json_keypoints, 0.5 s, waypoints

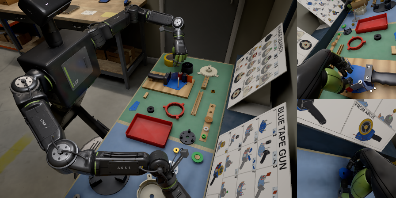R 687 -296 28, -1 -1 -100, 89 -46 0, 16, tips 18 25 107, 18 67 108, 6 45 65, -10 41 58, -22 41 53. L 431 399 133, -13 -20 -97, -59 80 -8, 7, tips 14 -36 124, 24 -58 125, 6 -57 125, -10 -40 66, -21 -39 59. Base. Camera 713 -524 799, -33 63 -70, 92 40 -7
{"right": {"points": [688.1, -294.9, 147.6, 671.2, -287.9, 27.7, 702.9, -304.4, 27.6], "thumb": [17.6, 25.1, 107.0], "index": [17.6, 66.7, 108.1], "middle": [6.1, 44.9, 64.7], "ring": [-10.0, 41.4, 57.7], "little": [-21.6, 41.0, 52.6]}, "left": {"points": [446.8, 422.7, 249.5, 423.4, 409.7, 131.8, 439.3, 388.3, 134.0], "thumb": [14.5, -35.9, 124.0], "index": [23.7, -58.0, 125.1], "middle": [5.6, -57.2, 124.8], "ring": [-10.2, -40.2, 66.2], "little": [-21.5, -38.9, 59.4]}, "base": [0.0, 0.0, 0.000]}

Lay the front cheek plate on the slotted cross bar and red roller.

{"right": {"points": [675.5, -267.5, 220.9, 665.0, -266.1, 100.9, 684.7, -272.5, 100.9], "thumb": [17.2, 29.3, 104.9], "index": [18.4, 62.0, 106.3], "middle": [6.1, 45.0, 64.8], "ring": [-10.4, 41.0, 58.2], "little": [-21.2, 41.0, 52.6]}, "left": {"points": [446.8, 422.7, 249.5, 423.3, 409.7, 131.8, 439.3, 388.2, 134.1], "thumb": [14.6, -35.8, 124.0], "index": [23.7, -58.1, 125.1], "middle": [5.3, -57.0, 124.8], "little": [-21.2, -38.9, 59.5]}, "base": [0.0, -0.1, 0.000]}
